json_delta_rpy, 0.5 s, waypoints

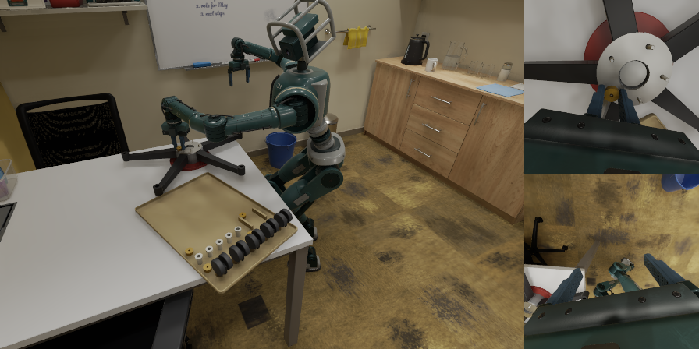R 367 -401 233, 1 0 -100, -70 -72 -1, 110. L 574 145 87, -1 0 -100, -100 4 1, 25. Base. Camera 84 1297 733, 8 -83 -56, -100 -9 -1

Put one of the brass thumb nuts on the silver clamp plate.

{"right": {"position": {"x": 0.7, "y": 0.1, "z": -0.5}, "rotation": {"roll": 0.0, "pitch": 0.1, "yaw": 0.0}}, "left": {"position": {"x": 2.2, "y": 2.2, "z": -2.1}, "rotation": {"roll": -0.1, "pitch": -0.4, "yaw": -70.1}, "grip": 0.18}, "base": {"forward": 0.1, "left": 0.0, "turn_left": 0.0}}
